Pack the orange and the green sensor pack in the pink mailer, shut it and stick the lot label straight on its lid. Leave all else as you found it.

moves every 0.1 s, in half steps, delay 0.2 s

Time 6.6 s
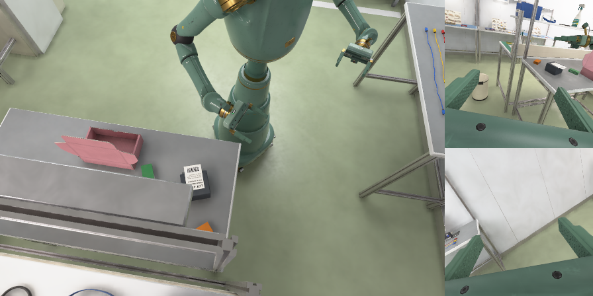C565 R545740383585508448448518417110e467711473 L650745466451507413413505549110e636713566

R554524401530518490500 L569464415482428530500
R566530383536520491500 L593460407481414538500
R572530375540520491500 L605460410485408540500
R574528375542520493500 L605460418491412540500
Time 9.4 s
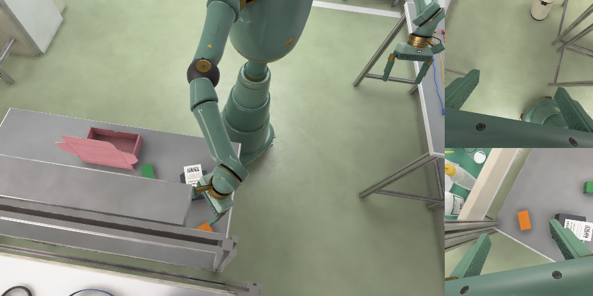C565 R493719300466592479447500585086e492658381 L670704418497587450400500506110e677659518

hold
L500500504
hold
hold
hold
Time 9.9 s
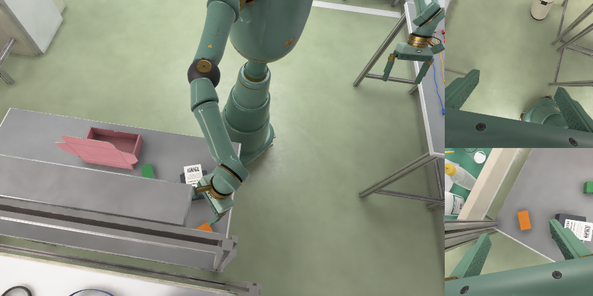C565 R493719300466591479447500585086e493658381 L670704418497587450400500506110e677659518

R500500502 L500500500e498510498
R500506500e502508500 L500506500e498518500
R498514500e502520500 L500516502e498526500
R500524500e502532500 L498524502e500534500
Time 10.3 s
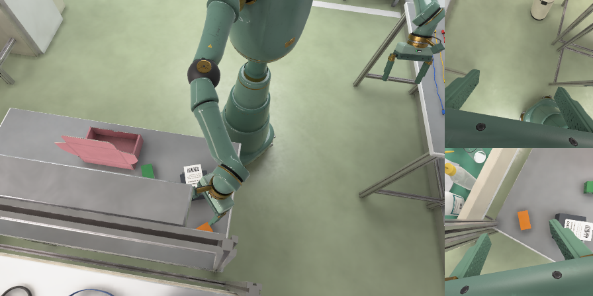C565 R493719300466591479447500585086e493659381 L670705418497587450400500506110e676660518

R498530500e500540500 L498530500e500540500
R500538500e500548500 L500540500e500548498
R498544500e500552500 L500546500e500554500
R500552500e500556500 L500552500e500558500
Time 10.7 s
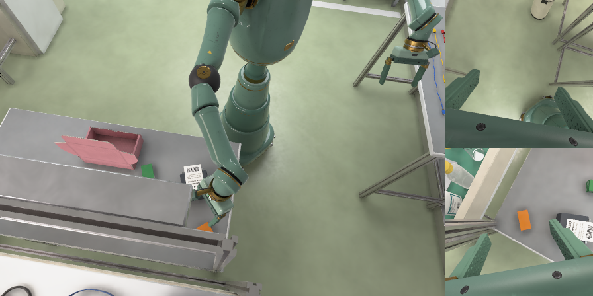C565 R493726300466592479447500585086e493667381 L670711418497587450400500506110e676668518

R500554502e500556500 L500554500e500558500
R500548502e500552500 L500548502e500554500
R498542500e500546500 L500544502e500548500
R498538500e498544500 L500538502e502542500
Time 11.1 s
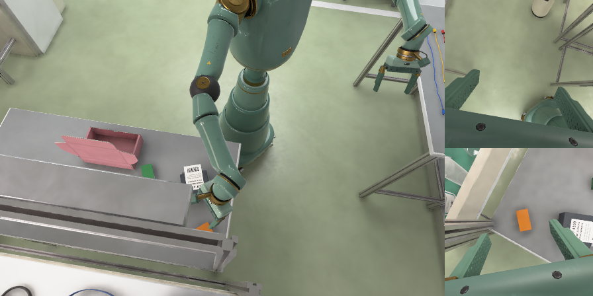C565 R494737300466592479447500585086e493678382 L670722418497587450400500506110e676680518

R500540502e496546500 L500540502e502546500
R500542502e498546500 L500542500e502548498
R500538500e498542500 L500540500e502544498
R500540500e498544498 L500540500e502544498
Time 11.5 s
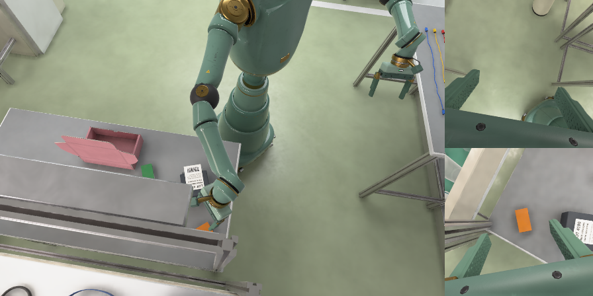C565 R493745300466592479447500585086e493688382 L670731419497587450400500506110e676690518

R500540500e496546500 L500540502e504544500
R498544502500500502500e498550500 L498544502e502548500
R500538502e498544500 L500538500e502544498
R502538500e498540498 L500538500e502542498
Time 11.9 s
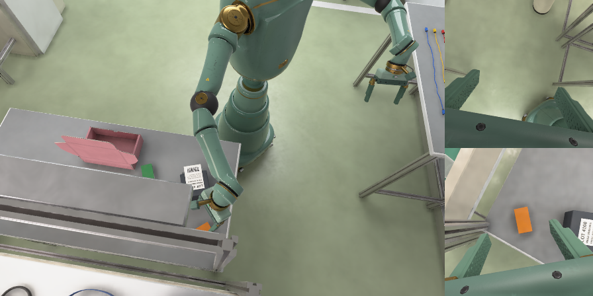C565 R493754300465591479447500585086e492697381 L670740419497587450400500506110e677699518

R500538500e496542498 L500540500e504542498
R498544500e496548498 L500544502e504548498
R498546502e496550500 L500546502e504550498
R500540502e494544500 L500540502e504546498
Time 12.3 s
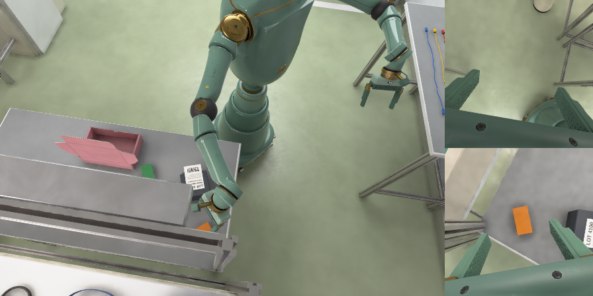C565 R493763300465591479447500585086e491706381 L670748418497587450400500506110e678709517

R500538500e496542498 L500540500e504544498
R498540500e496544498 L500540500e506544498
R500542500e494548498 L500542500e506546498
R500546502e494550498 L500544500e506550498
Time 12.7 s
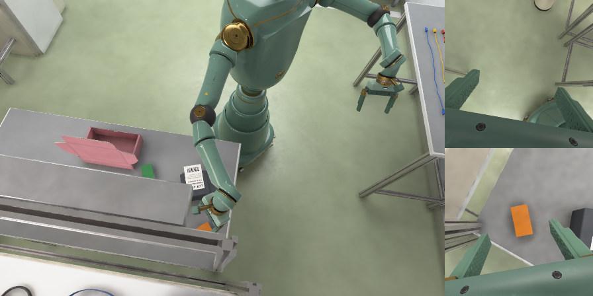C565 R493772300465591479447499585086e490716381 L670757418497587450400500506110e679718517

R500544502e494548498 L498546502e506550498
R500540500e494546498 L498542502e506548498
R498544500e496548498 L500544502e506548498
R500542500e494546498 L500540500e506546498
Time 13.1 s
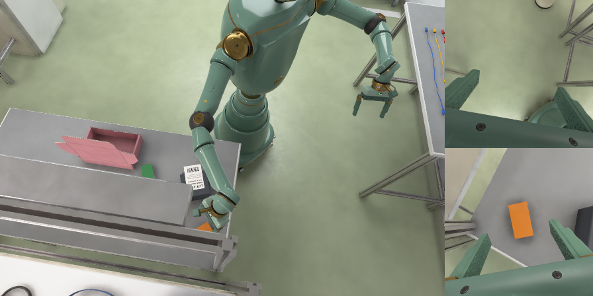C565 R493781300465591479447499585086e489726380 L670767418497587450400500506110e680728517

R500540502e494546498 L500540500e508546498
R500540502e494546498 L500542500e508546498
R498542502e494546498 L500542502e508546498
R500538500e494544498 L500538502e508546498
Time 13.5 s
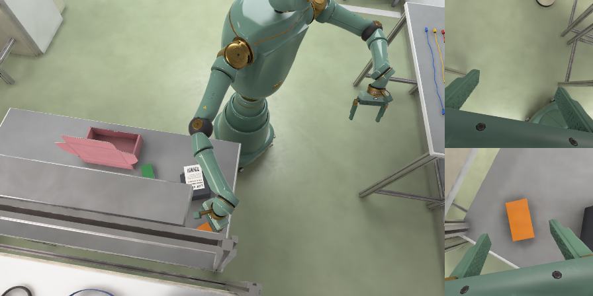C565 R493790300465591479447499585086e488736380 L670776418497587450400500506110e681738517

R500530500e492542498 L500530502e510542496
R500522500e492534498 L498524500e508534496
R498514502e494522500 L498514500e504522498
Re500514502
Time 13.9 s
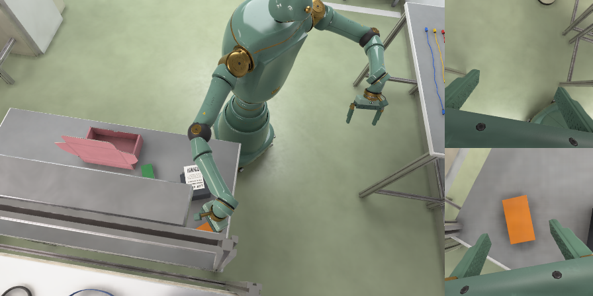C565 R493797300465591479447499585086e486744380 L670783418497587450400500506110e683747516

hold
hold
hold
hold
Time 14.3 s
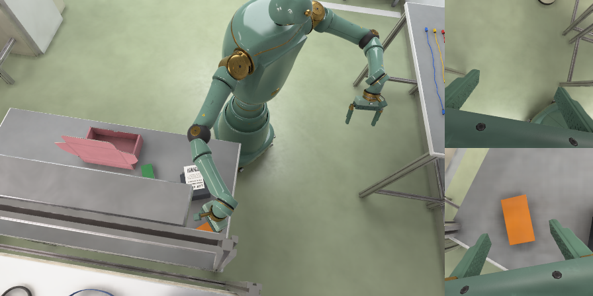C565 R493797300465591479447500585086e486746380 L670783418497587450400500506110e683748516

R494518496498502500500
R486534490
R484546488
R484548488
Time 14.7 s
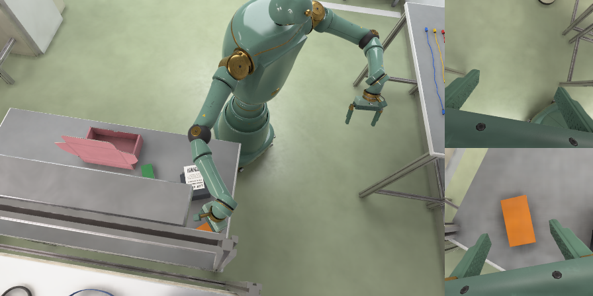C565 R492801299465591479448500585086e487747380 L670783419497587450400500506110e683748516

R488546490500500498500
R490542492
R494536494
R494532498
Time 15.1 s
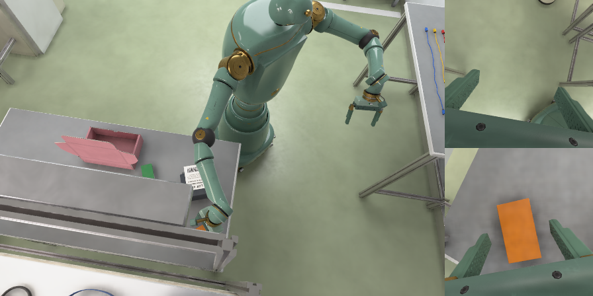C565 R489811297466592479448500585086e492750379 L670783418497587450400500506110e683748516

R496518498
R498506500
hold
R500498502498500500460
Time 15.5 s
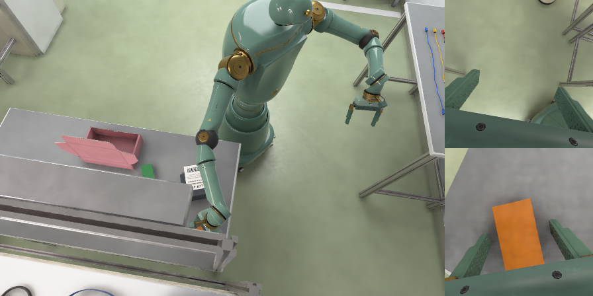C565 R489815296466592479448500585086e494752378 L670783418497587450400500506110e683748516

R500500500498500500460
R500500500500500500460
hold
hold
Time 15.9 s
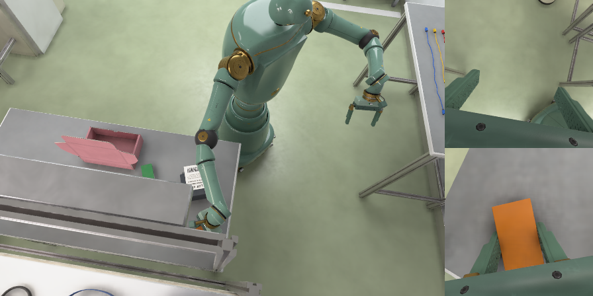C565 R489815296466591478448501585049e494752379 L670783418497587450400500506110e683748516

hold
R500500502500500500500
R500496502
R502478502 L502498498
R504454504 L502498494
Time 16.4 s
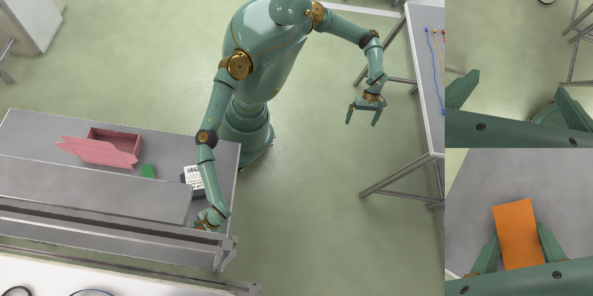C565 R489815297466591478448501585049e493752379 L670783418497587450400500506110e683748516

R506434506 L502498496
R506424508
R506430506
R512448504500498500500
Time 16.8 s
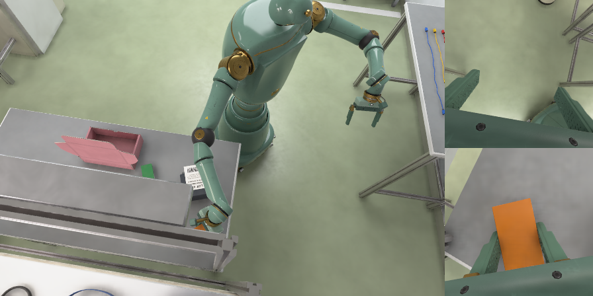C565 R490803297466591478448501585049e489748379 L670783417497587450400500506110e683748515

R540472501498488498500 L500500500
R574490499496478494500
R610496502494466492500
R634496510494458490500e508506498
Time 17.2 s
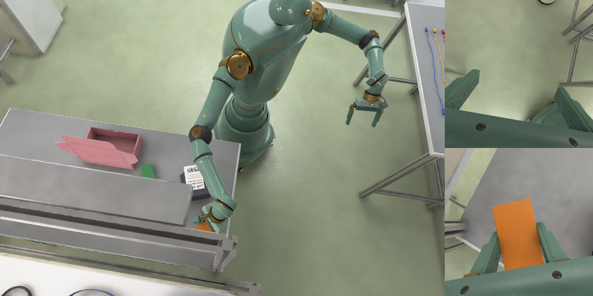C565 R498796298469592474441503581049e488746379 L670783417497587450400500506110e683748515

R644496522494456488500
R644494532496456486500
R643492542498458484500
R641492552500458484500
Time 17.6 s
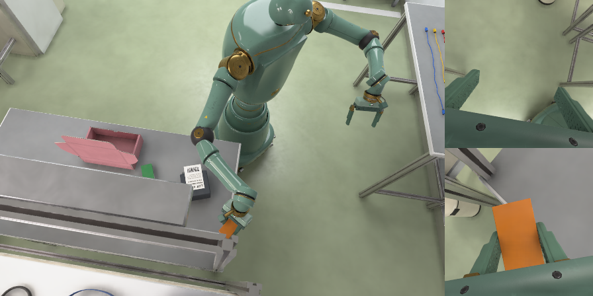C565 R527796301486592464420511559049e490748379 L671783417497587450400500506110e683748515

R637490562500458486500
R633488570502460486500
R629484576504460486500
R623484582504460486500
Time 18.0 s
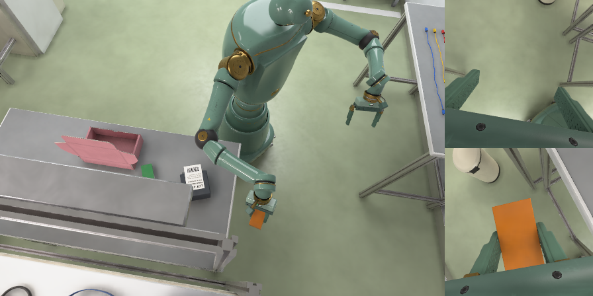C565 R555794313506592462408520534049e495752378 L670783417497587450400500506110e683748515

R619482590504462488500
R612480596504462490500
R608480600506462492500
R604480604506462494500
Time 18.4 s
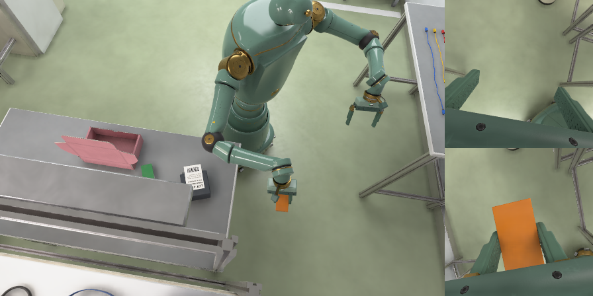C565 R580790331523592469404527509049e502754377 L670783417497587450400500506110e683748515

R598480610504462496500
R590478613502464498500
R584480617500464502500
R578482621498462506500
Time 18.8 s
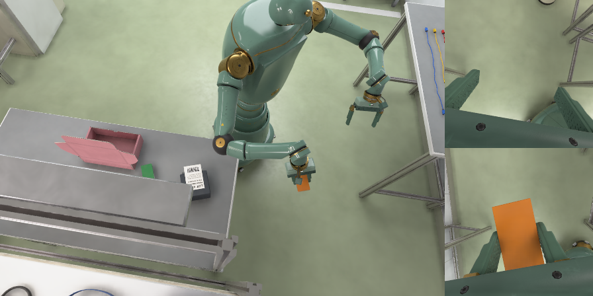C565 R601786353532592479406529484049e514756376 L671783417497587450400500506110e683748515

R572486623492462508500
R564488627488462510500
R556494629482462514500
R546500625474462516500e598490520
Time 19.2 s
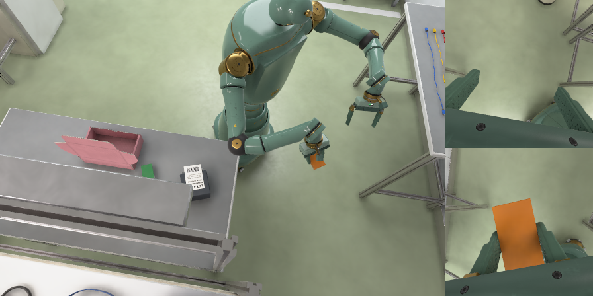C565 R616783379532593483412522457049e530755376 L671783417497587450400500506110e683748515

R534506609470466516500e590490523
R523508584472474512500
R511504546484484506500
R502500518
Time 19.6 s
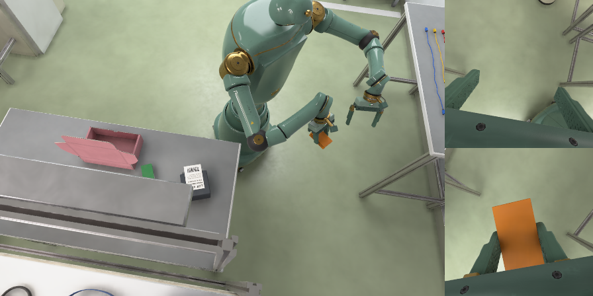C565 R624784401528592471424502435049e549753380 L671783417497587450400500506110e683748515

hold
hold
hold
B500498496
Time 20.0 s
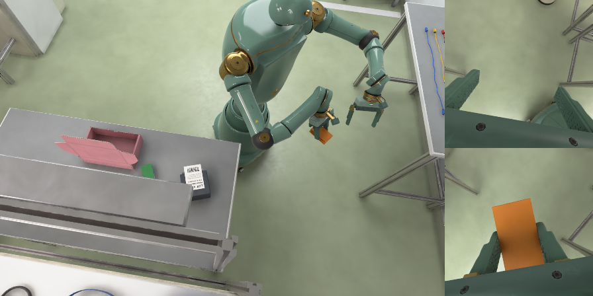C565 R624784403528591470426501433049e550752381 L670783417497587450400500506110e683748515

B499495489
B498491480
B498487472
B497483464
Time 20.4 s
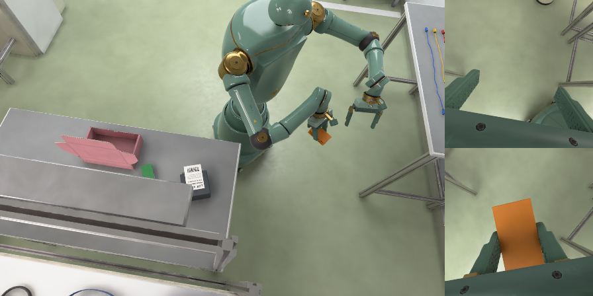C565 R620784400527591469424500435049e545752380 L667783413495587450400500509110e682748510

B497479456
B496475448
B495472441
B494470435
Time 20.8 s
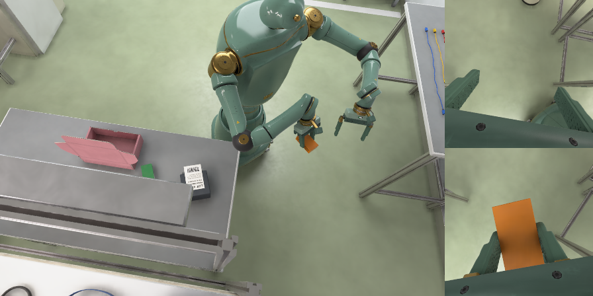C565 R600784389523591466416500445049e523752378 L648783395489587451402500521110e675748490

B493467430
B493465425
B492463421
B492461417
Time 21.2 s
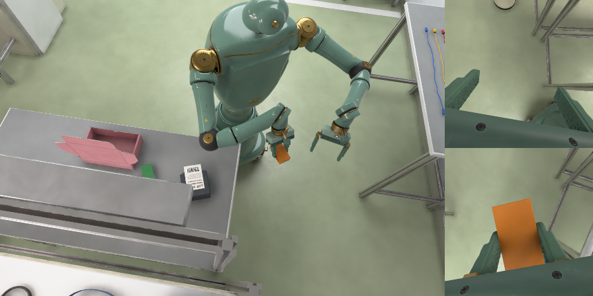C565 R565784375516591462407501463049e487752380 L613783372480587455408500540110e658748460

B491460415
L498498502498498500500 B491460414
B491459413
B492459413
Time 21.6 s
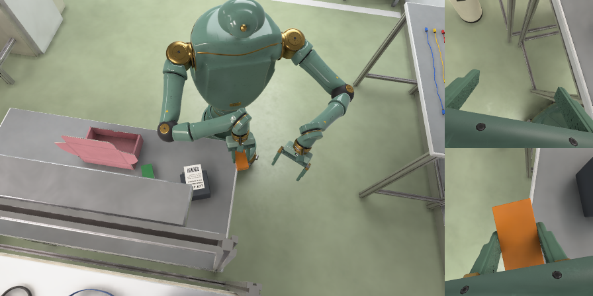C565 R519784368506591460401501486049e445752392 L565783354469587460421500561110e630748428

B492461415
R502498502500500502500 B491461417
B492462419
B493464423
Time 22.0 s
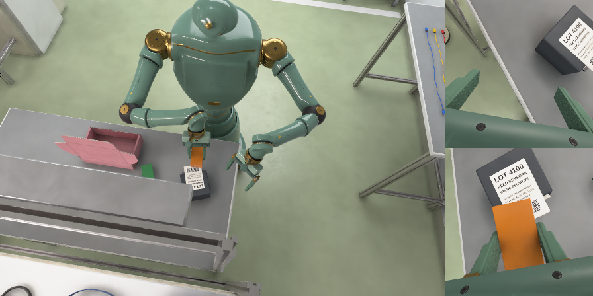C565 R472785373496591459401500511049e406752414 L513783348461586469438500578110e595748403

B493466427
B493468432
B494471437
B495474444
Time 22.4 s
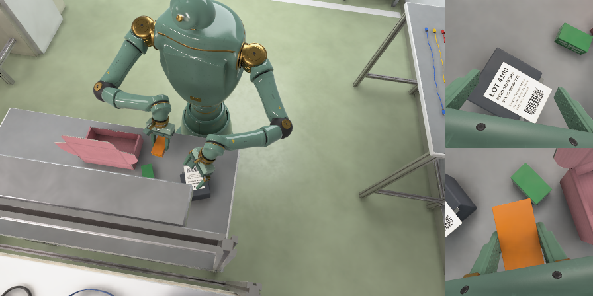C565 R434784386487591461405500532049e378752440 L468783353455587478456500590110e560748390

B496477452
B497481459
B497485467
B498488475
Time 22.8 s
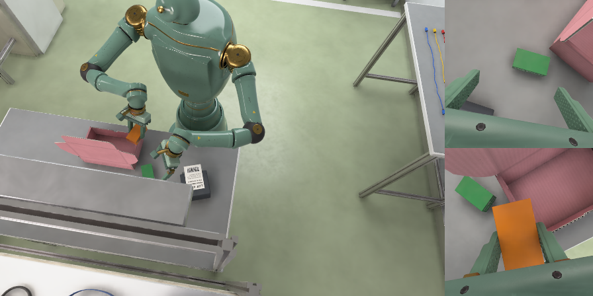C565 R410784400482591463411500545049e363752461 L439783362452587484469500595110e535748385

B499492484
B500496492
hold
hold
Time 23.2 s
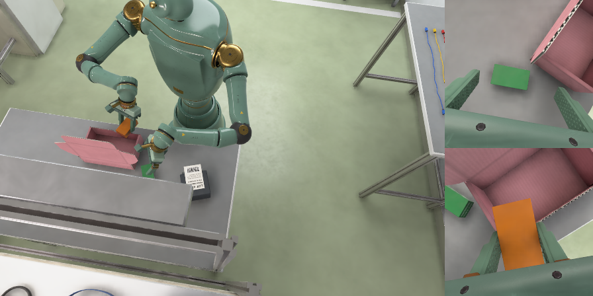C565 R401784406480591464413500550049e358752469 L429783366452586487474500597110e526748384

hold
L500498502
hold
hold
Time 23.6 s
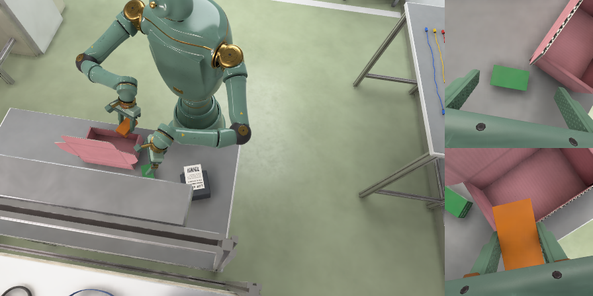C565 R402784406479591465413500550049e358752469 L429783366451586487474500597110e526748384

L500520496
L498544492500498500500
L496564490
L496568488500498500500
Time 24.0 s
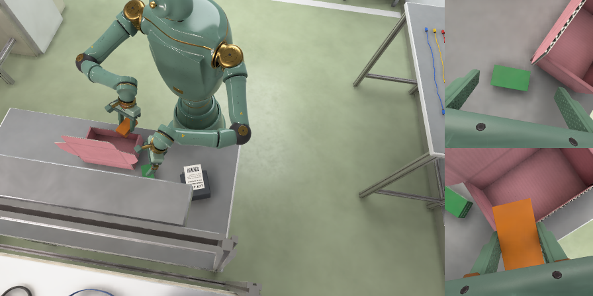C565 R402784406479591465413500550049e358752469 L429788365452586487474500597110e526750385

L498562490500498500500
L498546494
L500526496498498500500
hold
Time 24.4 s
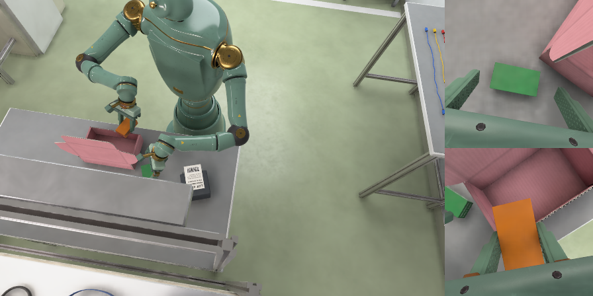C565 R402784405479591465413500550049e358752469 L428800363452587487473500596110e525756387

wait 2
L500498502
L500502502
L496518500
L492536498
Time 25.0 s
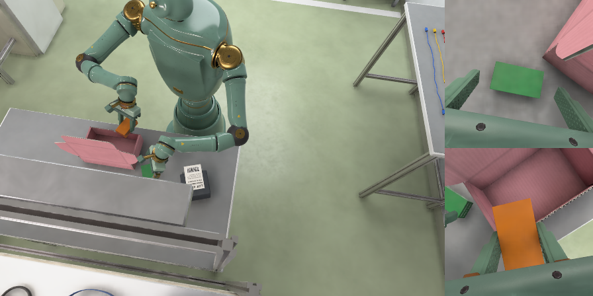C565 R402784405479591465413500550049e358752469 L428801362452587486472501596110e525757387

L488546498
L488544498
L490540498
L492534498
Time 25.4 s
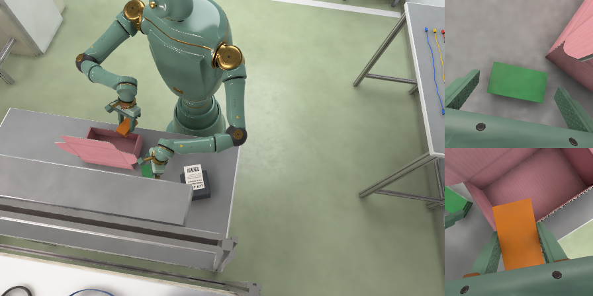C565 R402784405479591465413500550049e358752469 L426809362452587486472500596110e522761388

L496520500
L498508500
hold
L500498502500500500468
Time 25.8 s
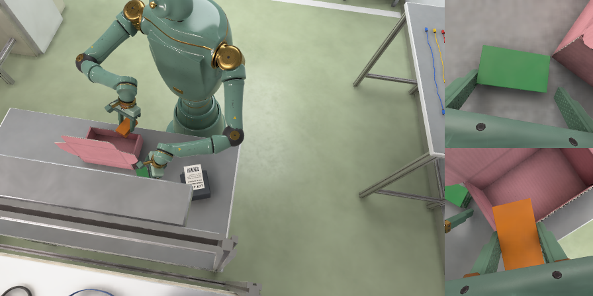C565 R402784405480591465413500550049e358752469 L425815361452587486472500596110e521763389

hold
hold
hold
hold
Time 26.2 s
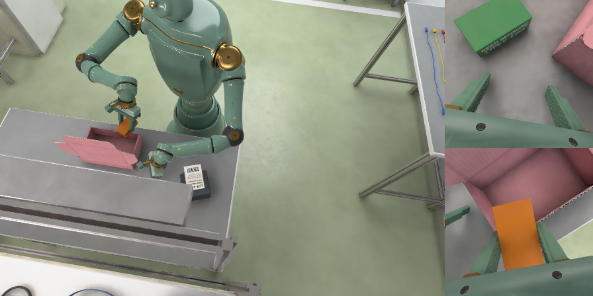C565 R402784405480591465413500550049e358752469 L425815361452587486472500596078e521763389

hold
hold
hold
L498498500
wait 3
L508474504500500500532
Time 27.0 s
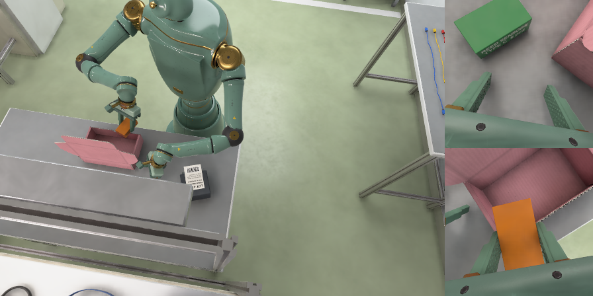C565 R402784405480591465413500550049e358752469 L425815361452587486472500596078e520763389

L516448504502498500500
L530428494504484496500
L544424483510466490500
L553436467514448484500
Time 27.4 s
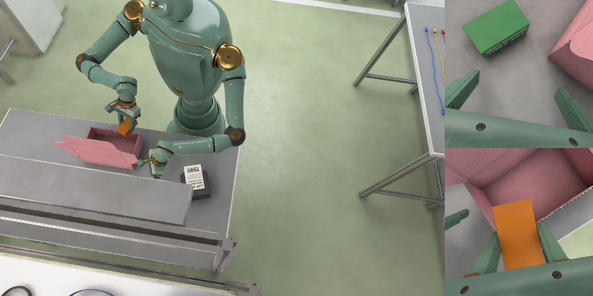C565 R402784405480591465413500550049e358752469 L428806361453587485468499595110e523759387

L557456459518438480500
L559470453520432478500
L559474453522430478500
L555476457520432480500
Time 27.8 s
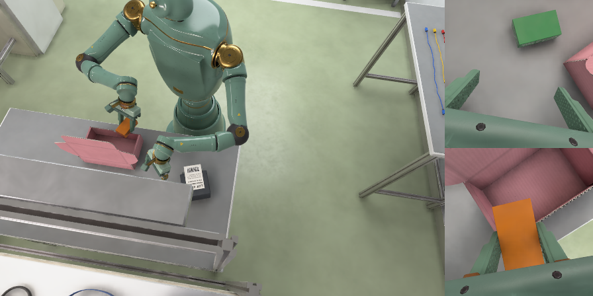C565 R402784405479591465413500550049e358752469 L439796353472594480433495574110e524749384

L551478463518438480500
L538482473514452484500
L526486480508466488500
L514492490504482494500
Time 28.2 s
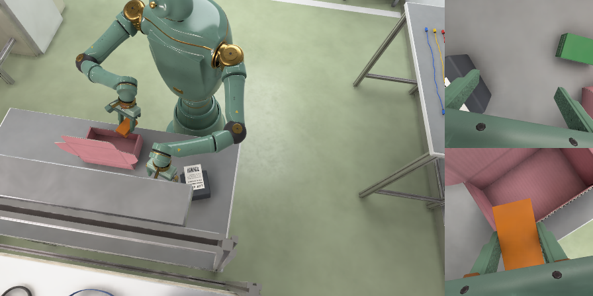C565 R402784405479591465413500550049e358752469 L449792346492599485408498538110e520742382

hold
hold
hold
B501499498
B505497493
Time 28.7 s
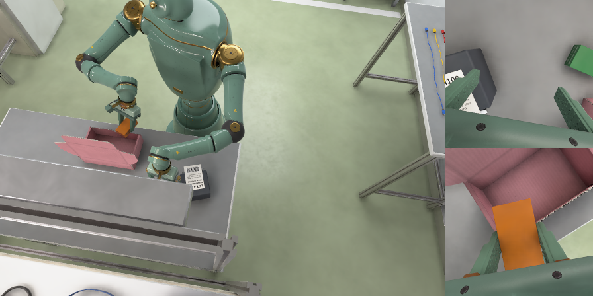C565 R402784405480591465413500550049e358752469 L451791344495599487405500531110e519740382

B510493487
B514490480
L498500500 B518488475
B520487472
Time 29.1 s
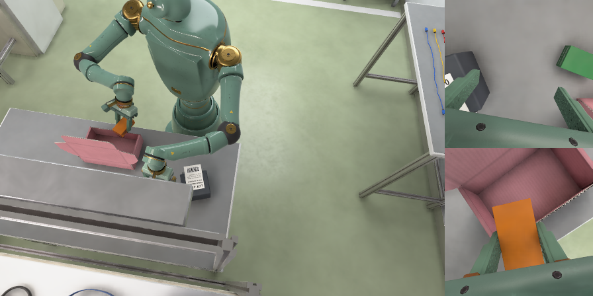C565 R395784406478591465415500553049e352752471 L441791343495599487406500534110e510740379

B521486471
B520486472
B517488476
B513491482
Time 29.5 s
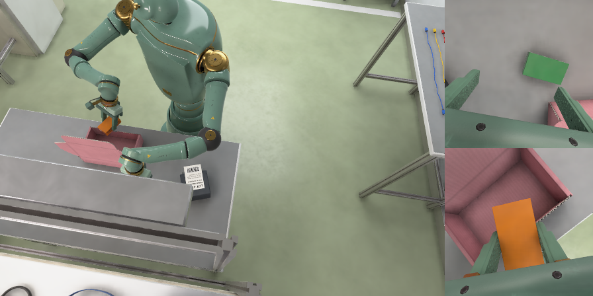C565 R378784408476591467420500560049e341752476 L419791342494599487409500542110e491740372

B509494488
hold
hold
hold
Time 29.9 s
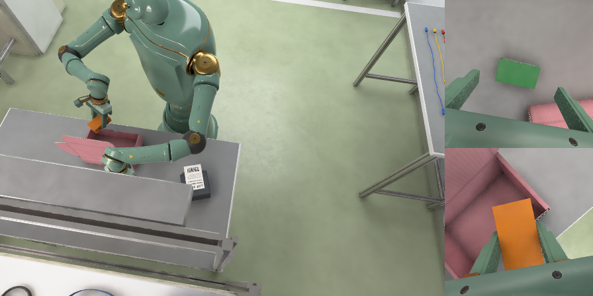C565 R370784410474591468422500562049e336752479 L409791342494599488411500545110e482740369

hold
hold
hold
hold
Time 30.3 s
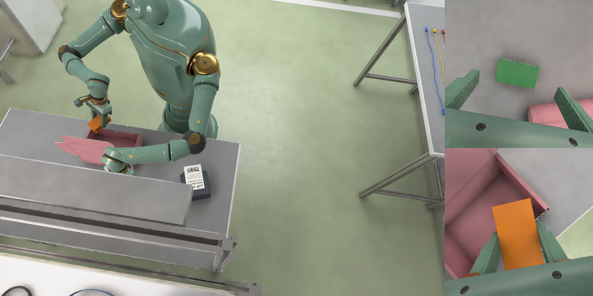C565 R370784410474591468422500562049e336752479 L409791342493599488411500545110e482740369

L504524506
L504550510
L506566512
L506566512
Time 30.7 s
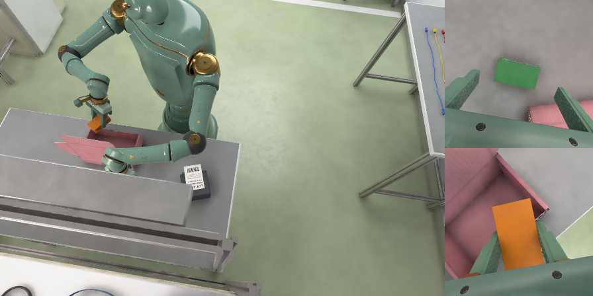C565 R370784410474591468422500562049e336752479 L410796343494599488411500545110e483743369

L506564510
L502558506
L500552500
L498544498
